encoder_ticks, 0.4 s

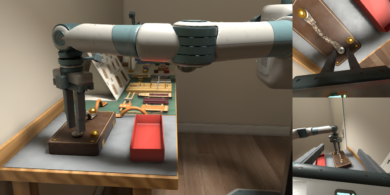R joints 56 29 -35 94 -74 51 -24, 711 -15 282, 24 97 -7, 93 -25 -26, 128. L joints 91 40 -90 61 -90 91 76, 750 400 72, 0 0 -100, -82 57 0, 37. Torso joints 611. Base. Camera 456 1162 398, 11 -95 -29, -99 -11 0
2684,2375,1655,3116,1204,2630,1773,128,3080,2504,1027,2743,1026,3079,2916,37,611,0,0,2048

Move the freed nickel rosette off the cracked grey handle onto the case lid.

2684,2375,1655,3116,1204,2630,1773,128,3068,2504,1025,2746,1022,3066,2919,37,611,0,0,2048
